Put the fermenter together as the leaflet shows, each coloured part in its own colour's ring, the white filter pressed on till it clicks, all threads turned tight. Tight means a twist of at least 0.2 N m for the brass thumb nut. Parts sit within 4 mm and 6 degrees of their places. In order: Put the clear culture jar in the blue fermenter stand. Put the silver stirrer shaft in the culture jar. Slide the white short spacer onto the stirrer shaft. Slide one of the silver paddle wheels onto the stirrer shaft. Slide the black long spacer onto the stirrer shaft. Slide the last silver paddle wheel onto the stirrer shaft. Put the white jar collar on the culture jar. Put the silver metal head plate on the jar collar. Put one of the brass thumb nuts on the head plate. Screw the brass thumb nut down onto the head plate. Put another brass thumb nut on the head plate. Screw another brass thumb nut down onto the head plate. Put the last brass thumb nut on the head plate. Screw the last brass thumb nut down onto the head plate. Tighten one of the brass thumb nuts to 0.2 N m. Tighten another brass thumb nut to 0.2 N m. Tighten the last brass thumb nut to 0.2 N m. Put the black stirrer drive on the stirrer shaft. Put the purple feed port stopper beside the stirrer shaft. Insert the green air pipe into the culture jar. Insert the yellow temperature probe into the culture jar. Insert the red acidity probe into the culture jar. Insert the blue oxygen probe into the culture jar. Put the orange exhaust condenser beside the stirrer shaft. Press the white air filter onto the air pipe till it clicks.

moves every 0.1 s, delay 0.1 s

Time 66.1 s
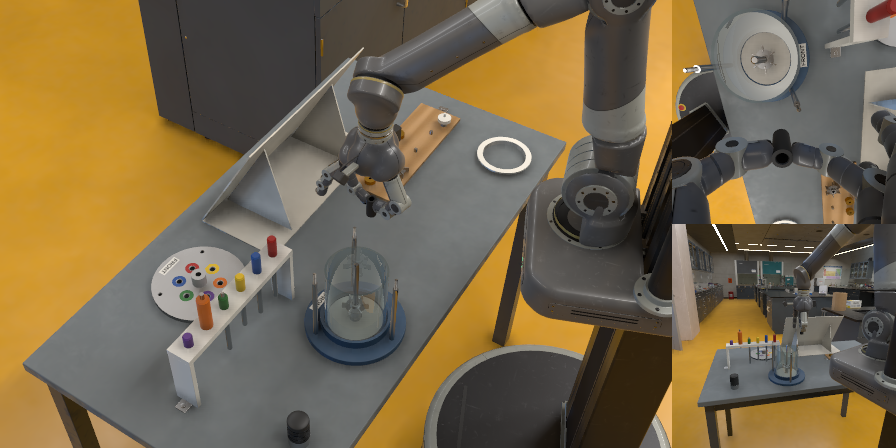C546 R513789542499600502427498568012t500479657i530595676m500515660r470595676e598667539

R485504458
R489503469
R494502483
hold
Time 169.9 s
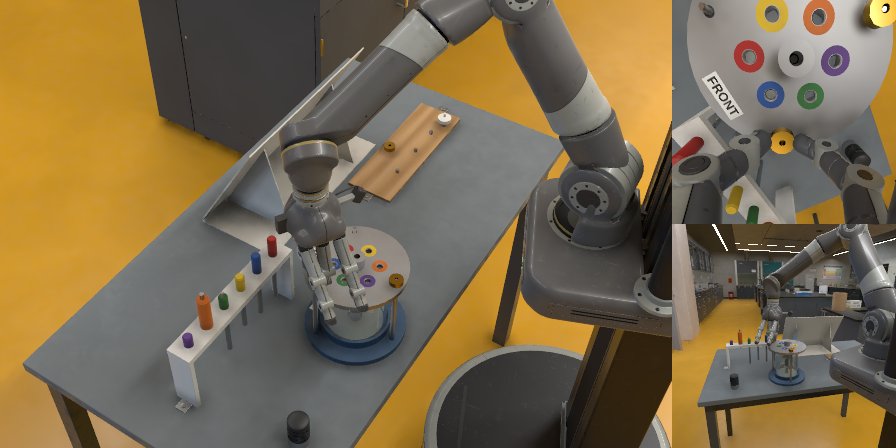C546 R488800516502600496536496407020t500475677i530625657m500519678r470626656e564681556

R500500501500550500500t500500497
R500500501500549500500t500500495m500484494
R501500501500549500500t500501494
R501500502500549500500t500504495
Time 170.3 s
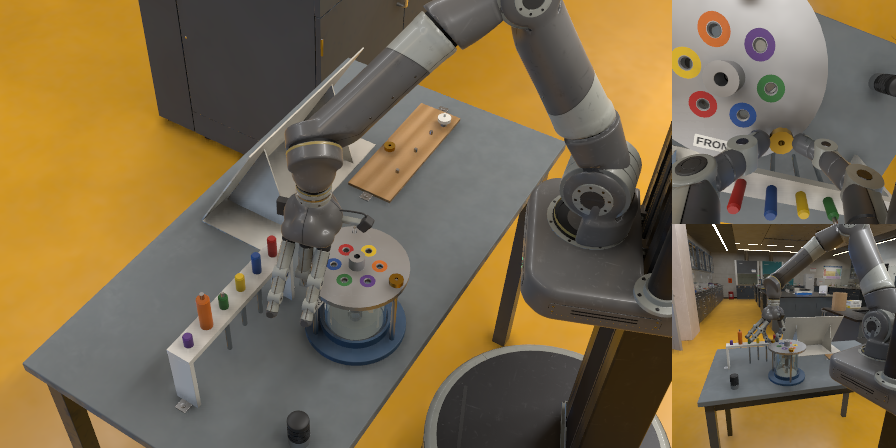C546 R488800516498600496460496409021t500473676i530625657m500518678r470626656e567678550

R501500503500549500500t500507497m500486495
R502500503500549500500t500509501
R502500502500549500500
R502500502500549500500e502498491
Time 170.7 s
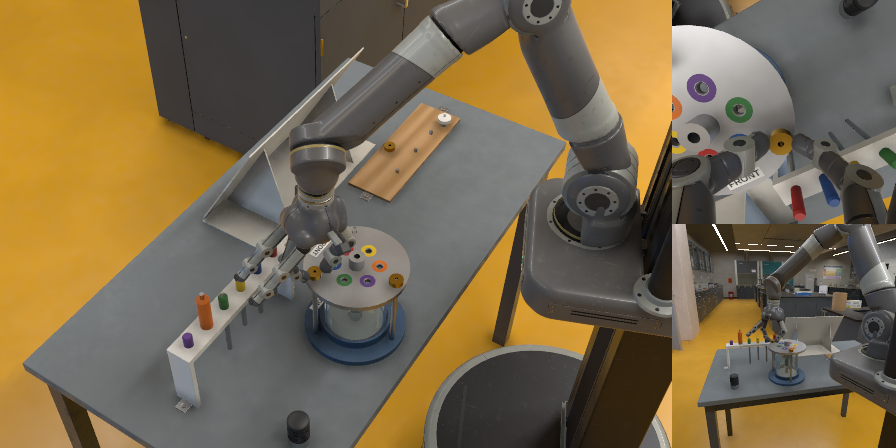C546 R488800516496600498408495462020t500474673i530625657m500518678r470626656e569676544

R502501501500549500500
R502501501500549499500m500484494
R502501501500549499500
R502501501500549500500
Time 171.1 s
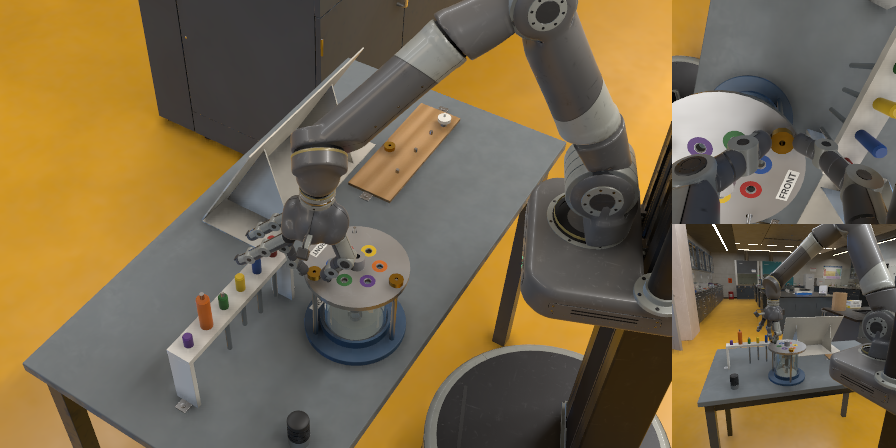C546 R488800517496600501407496536020t500475676i530625657m500519679r470626656e570676539

R502501500500549500500
R502501500500550500500
R502501500500551499500
R502501499500551499500
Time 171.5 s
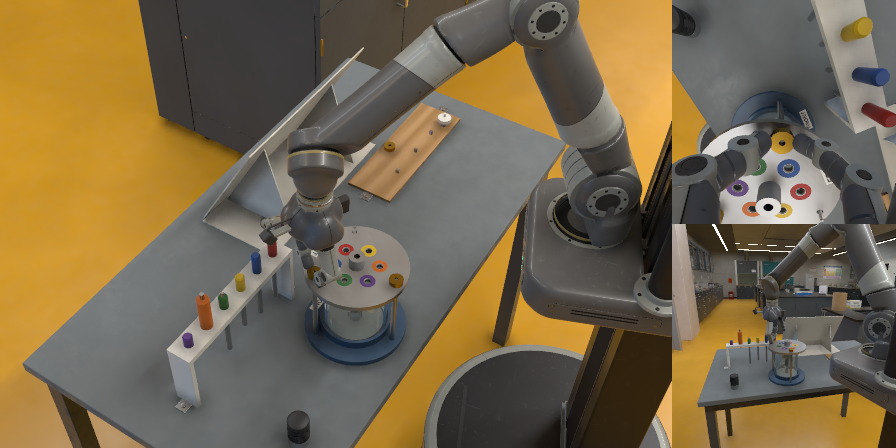C546 R488800517498600503458496591020t500475676i530625657m500519679r470626656e569676535

R502502499501552499500
R502501499501553500500
R502501499500553500500
R502501499500554500500e497502495
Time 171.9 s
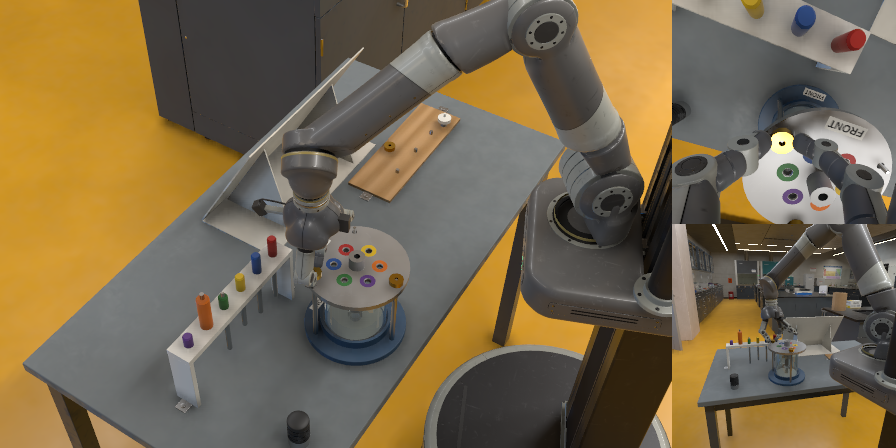C546 R488800517501600504537496593020t500475676i530625657m500519679r470626656e568676530

R501502498500554499500
R501501498500554499500
R500501498500547500500
R500501498500531500500
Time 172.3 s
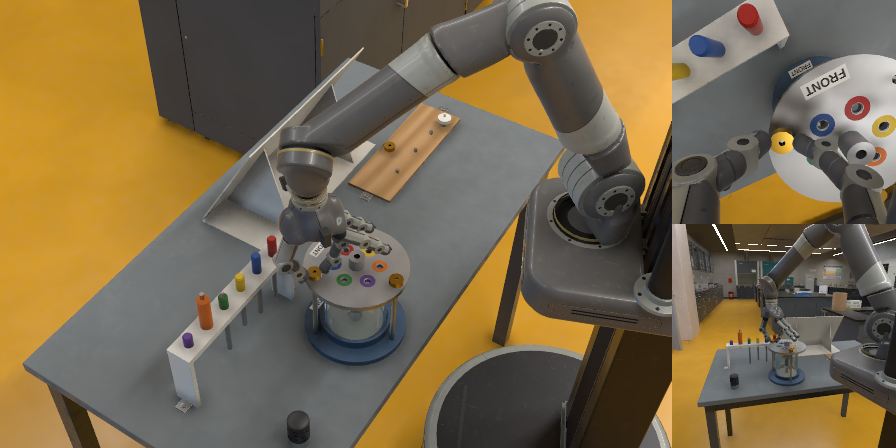C546 R489800517504600501594496535020t500475676i530625657m500519679r470626656e568677528

R500501499500517500500
R500501499500512500500
R500501499500512499500
R500502499500512499500e499503486
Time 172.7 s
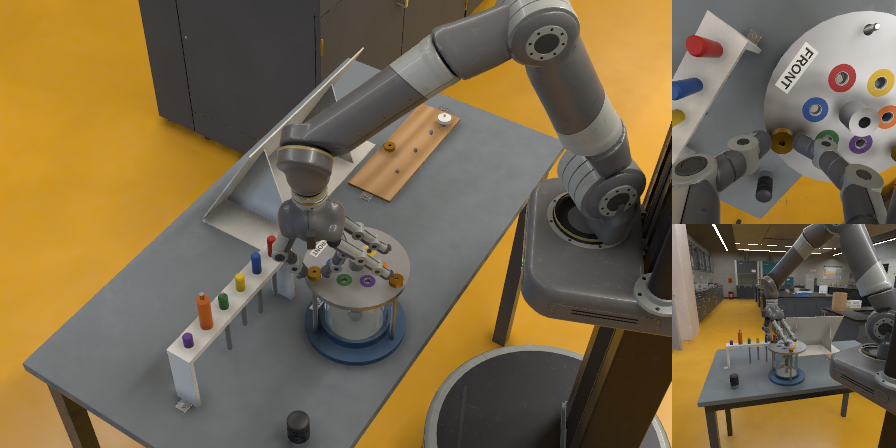C546 R489800517503600500600497499020t500475676i530625657m500519679r470626656e568677526

R500502499500512500500e502504474
R500502498500513500500e503505470
R500501499500512500500e502506471
R500501499500507500500
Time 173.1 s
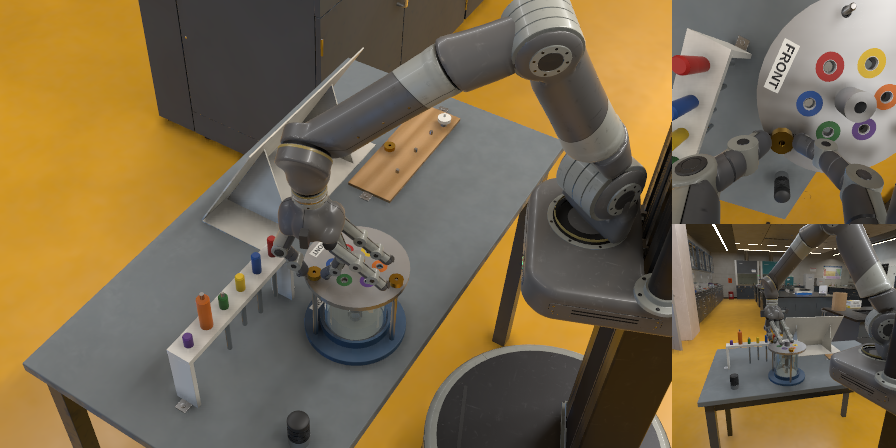C546 R489800517504600499598496479020t500475676i530625657m500519679r470626656e569678517

hold
hold
Rt500487500m500509500
Rt500484499m500508499
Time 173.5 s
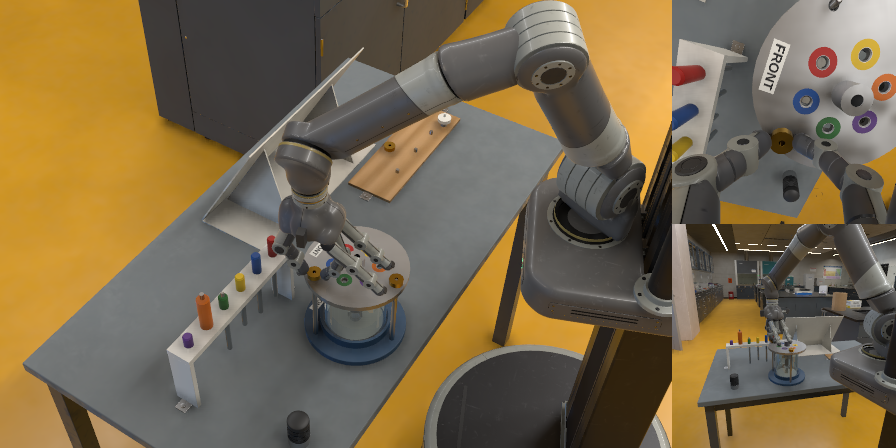C546 R489800517503600499596496473020t500475676i530625657m500519679r470626656e570679513

Rt500484498m500507498
Rt500494500m500509500
Rt500503501m500506501
Rt500506501m500503501
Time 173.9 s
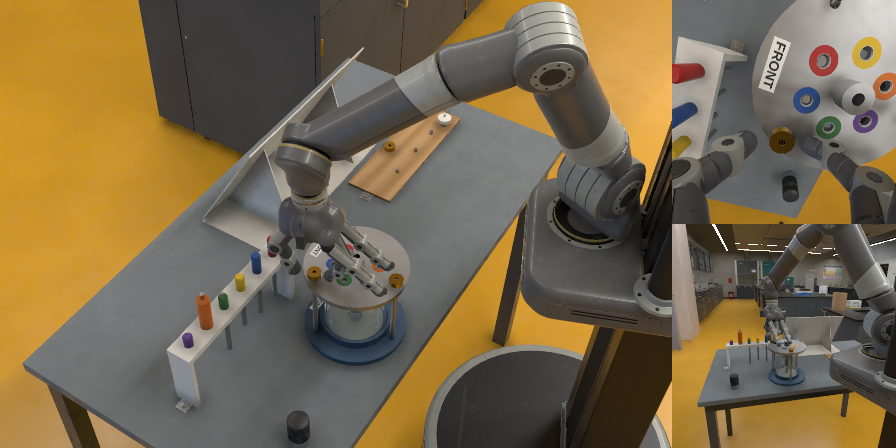C546 R489800516504600499596496473044t500460675i530625657m500527677r470626656e570679513

Rt500506500
Rt500504500
hold
hold
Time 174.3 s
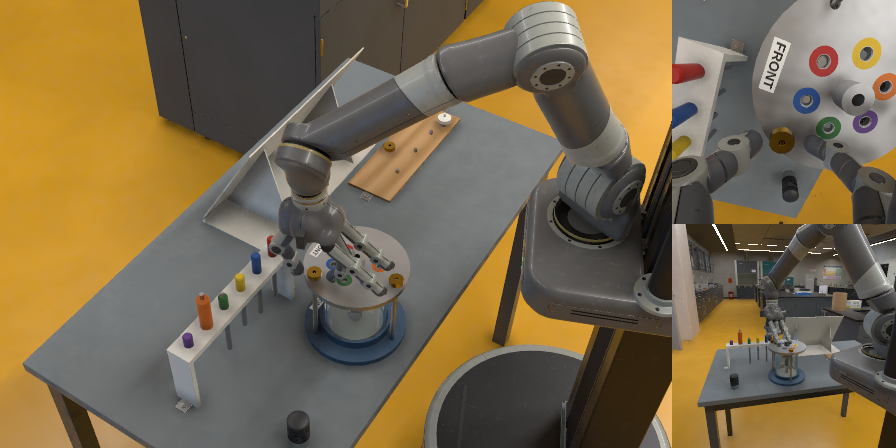C546 R489800517504600499596496473040t500467676i530625657m500530678r470626656e570679513

hold
R500500500500477500500
R500500500500453500500
R500500500500445500500
R501500500500445500500
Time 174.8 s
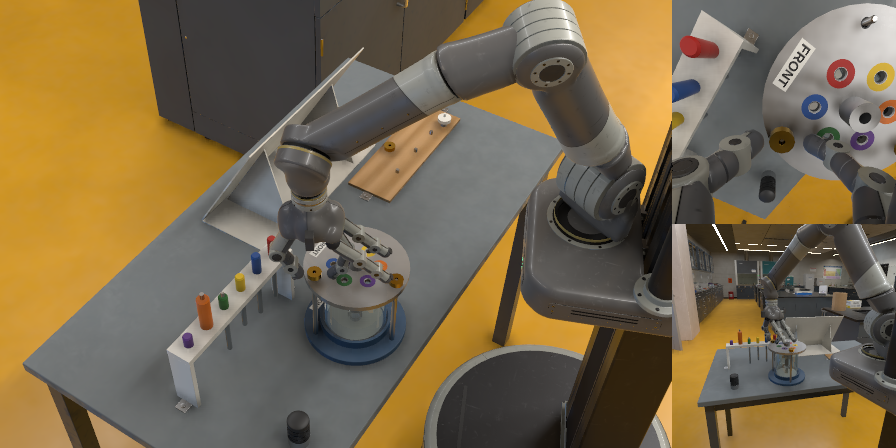C546 R489800517504600500600496509040t500467676i530625657m500530678r470626656e570678515

R501499500500445500500
R500499501500445500500
R500500501500446500500
R500500500499447500500
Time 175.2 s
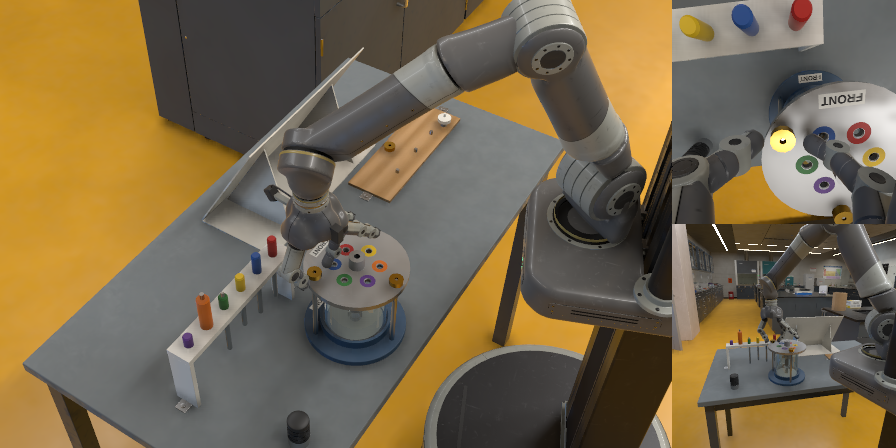C546 R489800517502600503559496581040t500467676i530625657m500530678r470626656e570677520

R500500500499448500500
R500500501500449500500
R500500500500450500500
R500500500499450500500
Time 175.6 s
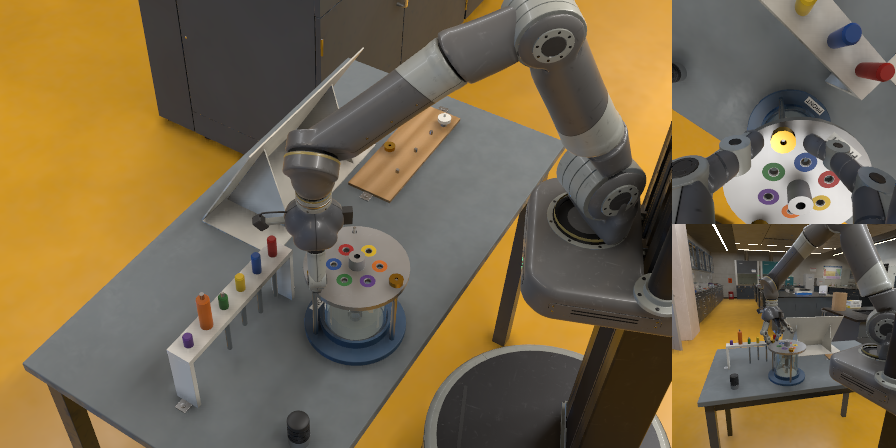C546 R489800517499600503482497598040t500467676i530625657m500530678r470626656e570676525

R500499501499450500500
R500499501500451499500
R500500500500450499500
R499500499500450499500
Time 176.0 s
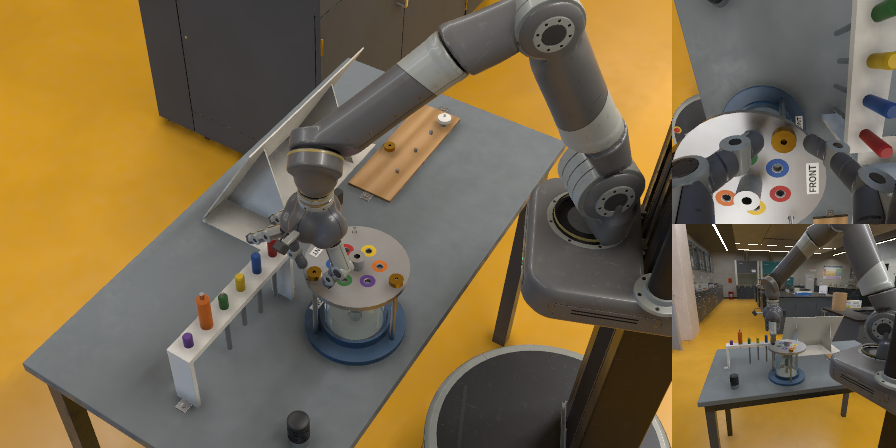C546 R488800517498600502418497557040t500467676i530625657m500530678r470626656e571675529

R500500500500450500500
R500500500500450500500
R500500500500451499500
R499500500500450499500
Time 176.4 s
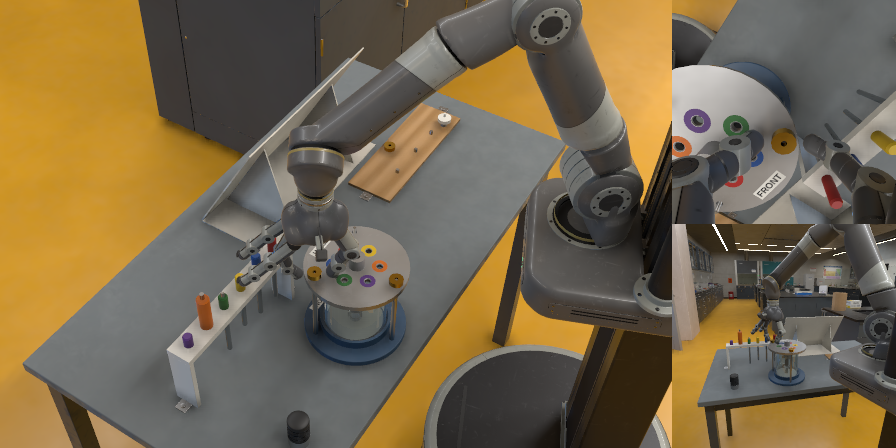C546 R488800517498600500402498483040t500467676i530625657m500530678r470626656e570675533

R500500500500450499500
R500500500500450500500
R500500500500450500500
R500500500500450499500
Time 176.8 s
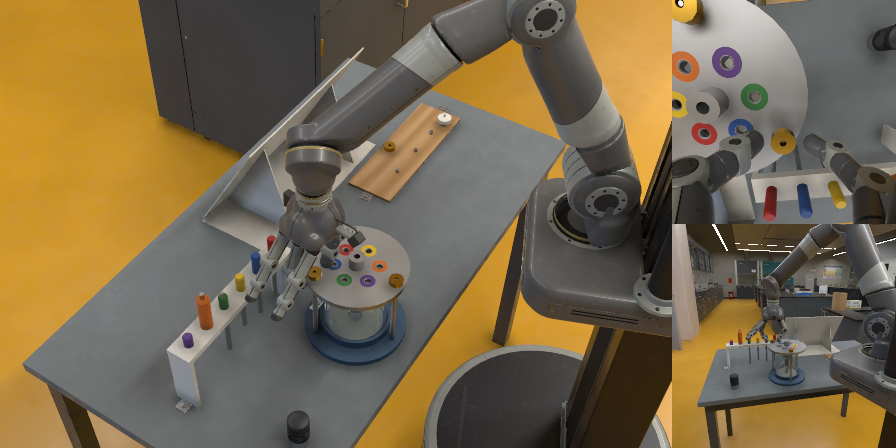C546 R488800516499600499442498419040t500467676i530625657m500530678r470626656e569676537

R500500499500450500500
R500500499500451500500
R501499500501450500500
R500500501501449500500
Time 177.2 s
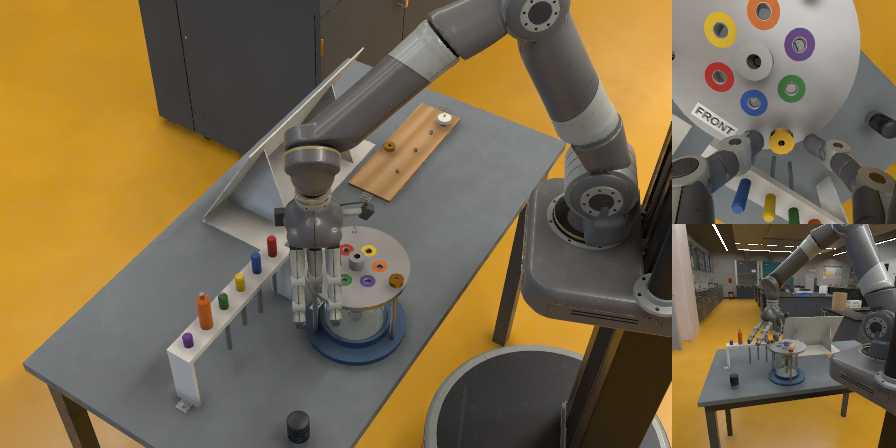C546 R488800516500600499516499401040t500467676i530625657m500530678r470626656e567677542

R501500500500448500500
R501500500500448500500
R501500500500449500500
R500500500500459500500
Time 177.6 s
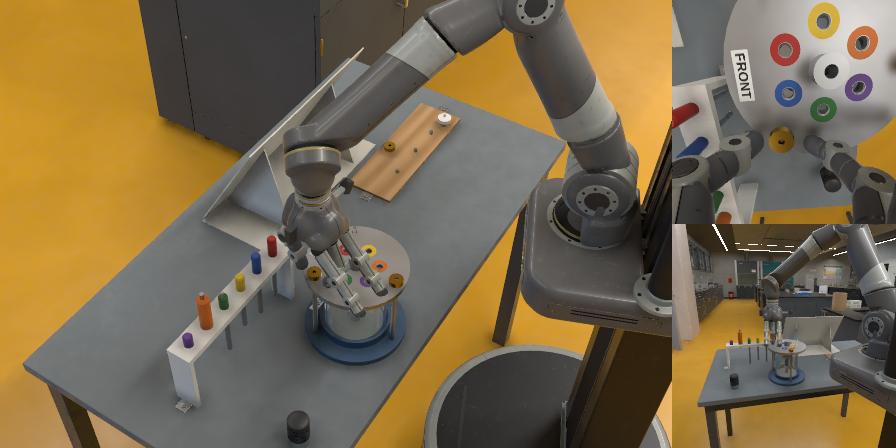C546 R489800516500600500582500443040t500467676i530625657m500530678r470626656e566678546

R500500500500475500500
R500500500500484500500
R500500500500486500500
R500500501500486501500
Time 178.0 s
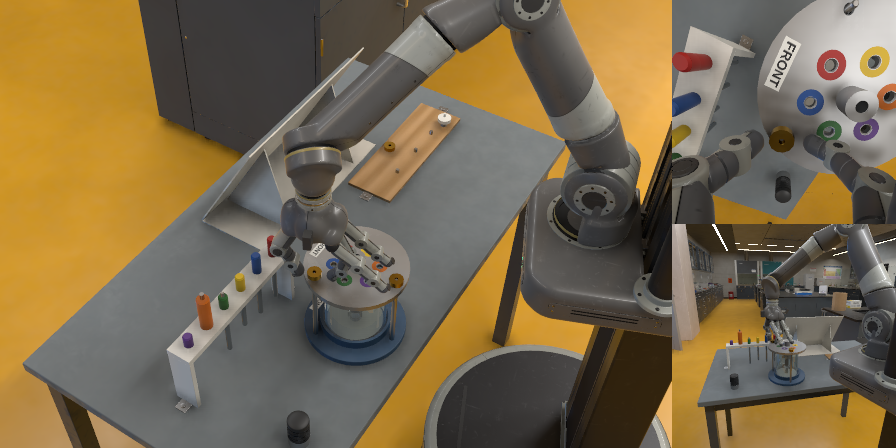C546 R489800516500600500599500486040t500467676i530625657m500530678r470626656e566678549

R500500501500486500500e499502508
R501500500500485500500e493508524
R500501500500486500500e490514537
R500500501500492500500e493511528
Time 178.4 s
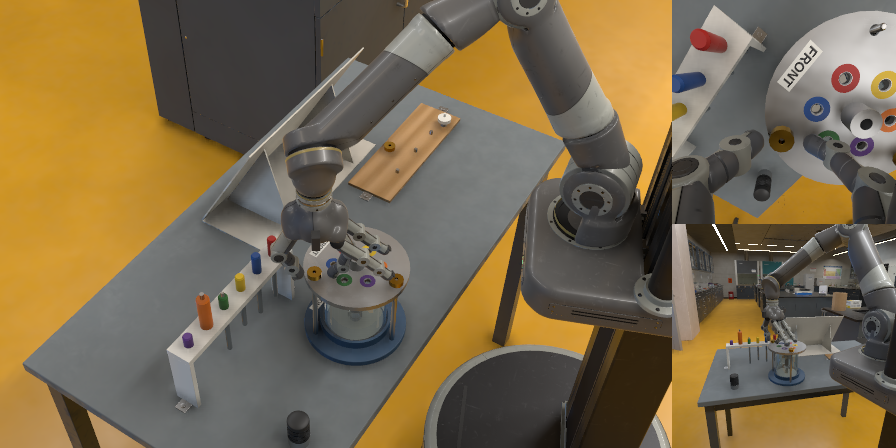C546 R489800516500600500600500509040t500467676i530625657m500530678r470626656e564680554

R499499500
hold
R500500500500500500500
Rt500508500m500492500
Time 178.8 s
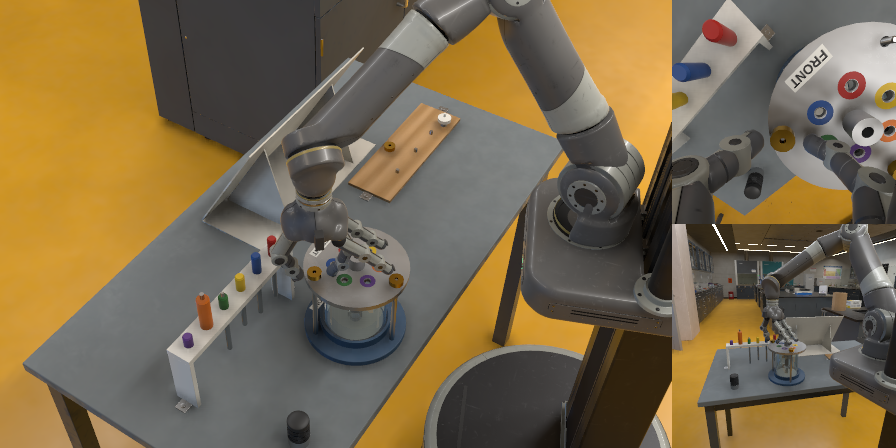C546 R489800516500600500599500516040t500467676i530625657m500530678r470626656e562683561

Rm500486497
Rm500486497
Rm500487497
Rt500503500m500487497
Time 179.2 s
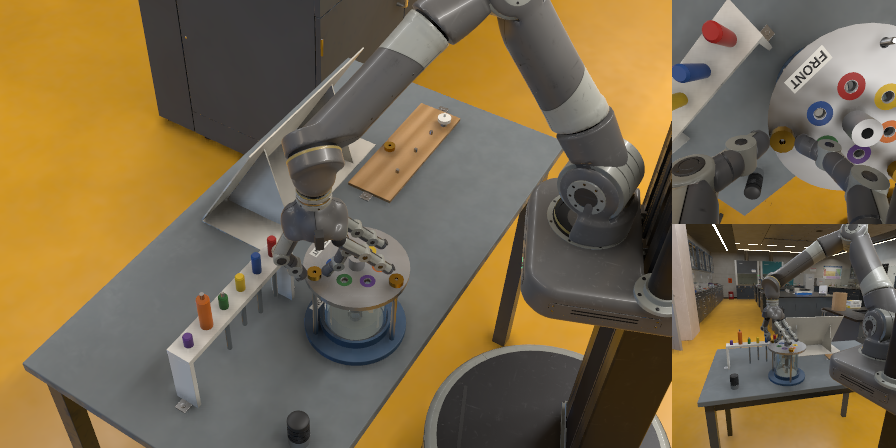C546 R489800517500600500599500516023t500474676i530625657m500520677r470626656e562683561

Rt500504500m500487496
Rt500506500
Rt500508499
Rt500509498
Rt500510497
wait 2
R500500499500522500500
R500500499500545500500
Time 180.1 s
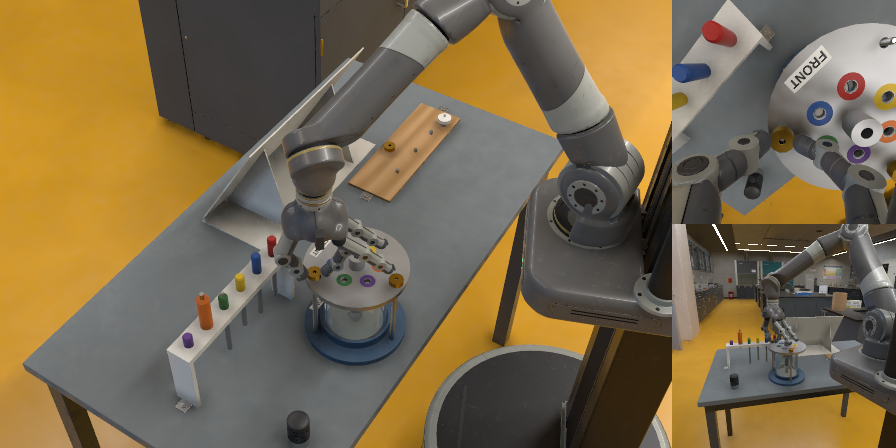C546 R489800517500600500599500516021t500475677i530625657m500519677r470626656e563683561

R500500499500553500500
R500501499500553500500
R500501499500552500500
R500500499500552500500
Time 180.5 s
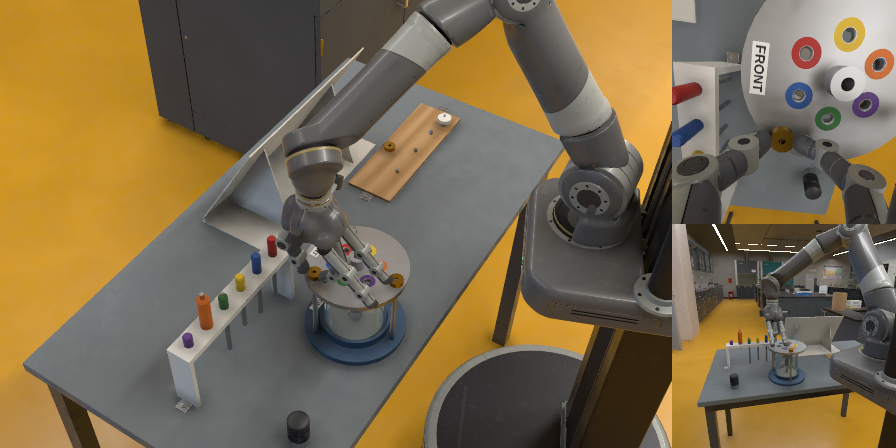C546 R489800516500600500583500445021t500475677i530625657m500519677r470626656e564680555

R500500499500552500500
R500501499500553500500t500501499
R500501499500553500500t500501498
R500500500500552500500t500503497
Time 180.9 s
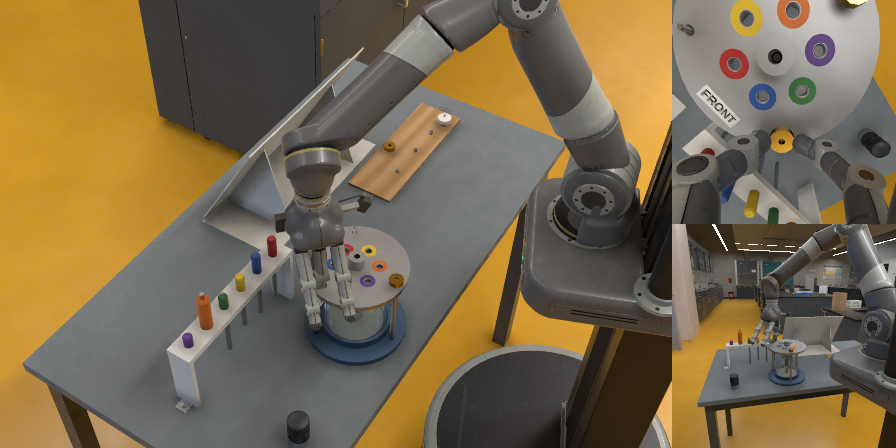C546 R488800516500600500517500401021t500474677i530625657m500519677r470626656e565679549

R500500501500552500500t500506496
R501500502500552500500t500509496
R501500501500552500500t500512497
R501500501500552500500
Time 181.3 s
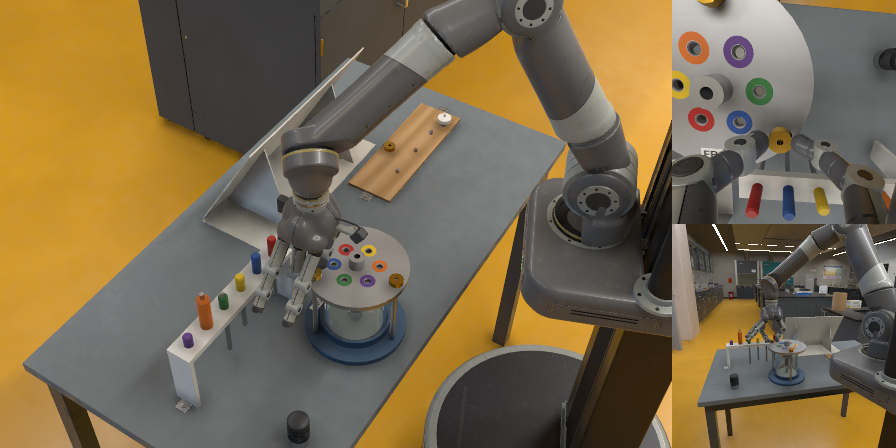C546 R488800516500600500440500420021t500473675i530625657m500517677r470626656e566678544

R501500501500551500500
R501500500500550501500t500502501
R501500499500550501500t500502501
R502500500500550500500t500504501
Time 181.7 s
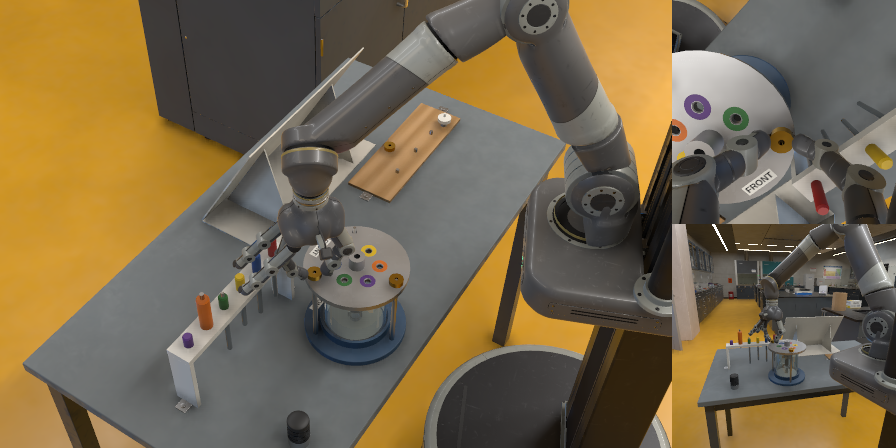C546 R488800517500600500401500487021t500474676i530625657m500518677r470626656e567677539

R502501500500550500500t500507500
R502501499500550500500t500509499
R502501499500550500500t500510497
R501501499500550500500e502500495
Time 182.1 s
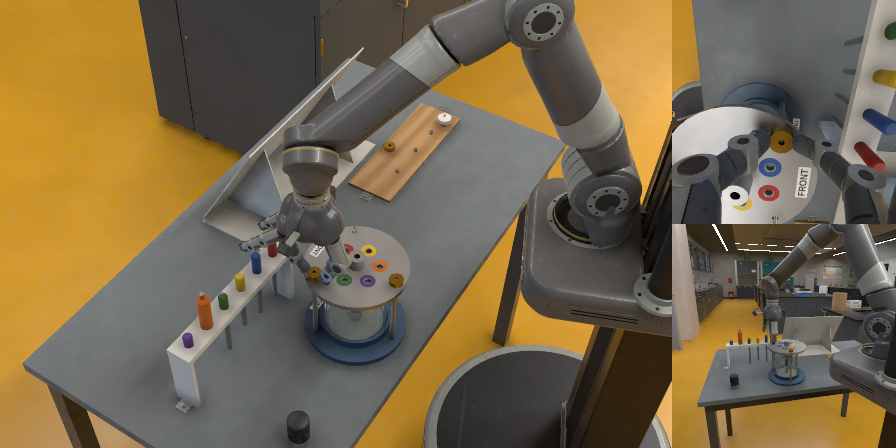C546 R488800517500600500420500560021t500474678i530625657m500519677r470626656e568676535

R501501499500550500500
R501501500500550500500
R501501499500550500500
R501501499500550500500
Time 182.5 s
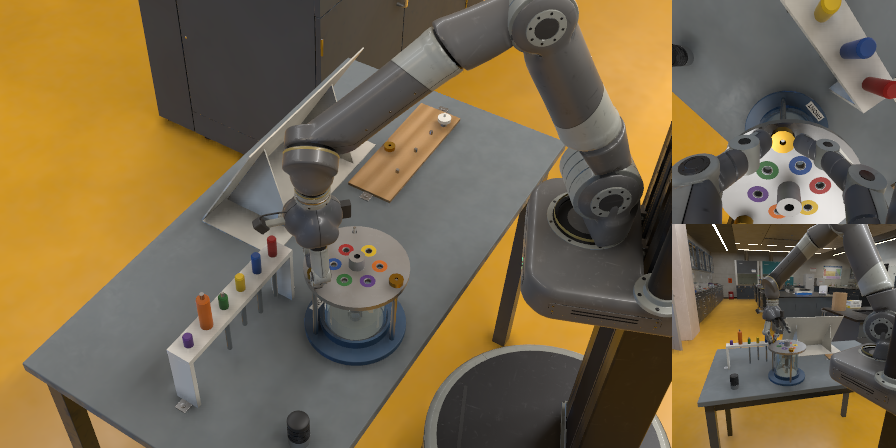C546 R488800517500600500486500599021t500475677i530625657m500520678r470626656e569676532

R501501499500550500500
R501501499500550500500
R501501499500550500500
R501501499500550500500
